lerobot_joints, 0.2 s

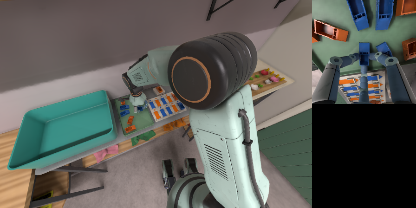R joints -34 27 97 -8 47 61, 409 288 24, 0 0 -100, 93 -37 0, 26, tips 0 -20 147, 18 11 147, -18 11 146. Torso joints 174. Camera 50 206 592, 56 -3 -83, -6 -100 0
{"j1.pos": -34.1, "j2.pos": 26.6, "j3.pos": 96.8, "j4.pos": -8.2, "j5.pos": 47.4, "j6.pos": 60.9, "grip.pos": 18, "thumb_x.pos": 0.0, "thumb_y.pos": -20.1, "thumb_z.pos": 146.7, "index_x.pos": 18.3, "index_y.pos": 11.1, "index_z.pos": 146.9, "middle_x.pos": -17.9, "middle_y.pos": 10.6, "middle_z.pos": 146.5, "t1.pos": 174.3}

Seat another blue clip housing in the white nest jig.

{"j1.pos": -34.0, "j2.pos": 25.4, "j3.pos": 96.9, "j4.pos": -8.1, "j5.pos": 48.6, "j6.pos": 62.0, "grip.pos": 8, "thumb_x.pos": 0.0, "thumb_y.pos": -14.9, "thumb_z.pos": 144.6, "index_x.pos": 12.3, "index_y.pos": 6.9, "index_z.pos": 144.5, "middle_x.pos": -12.8, "middle_y.pos": 8.0, "middle_z.pos": 144.3, "t1.pos": 174.3}
